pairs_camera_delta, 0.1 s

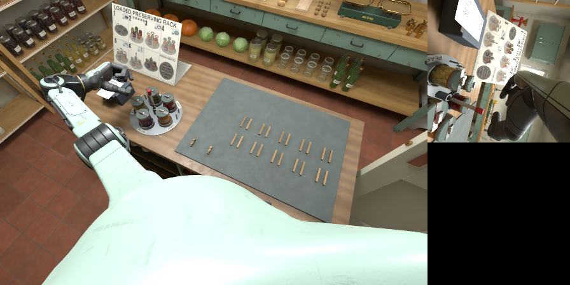R -330 -241 820, 90 13 43, -9 -88 46, 22, tips 22 27 129, 22 85 131, 8 52 89, -13 48 80. Head -17 60. Camera 796, 0 -50 -87

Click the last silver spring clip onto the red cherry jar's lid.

position x=+25 y=+10 z=+22 rotation rx=+0.1 ry=+0.2 rz=-0.1 grip=+1 thumb thumb_x=+0 thumb_y=+0 thumb_z=-1 index index_x=+0 index_y=-2 index_z=-1 middle middle_x=+0 middle_y=+0 middle_z=-2 ring ring_x=+0 ring_y=+0 ring_z=-2
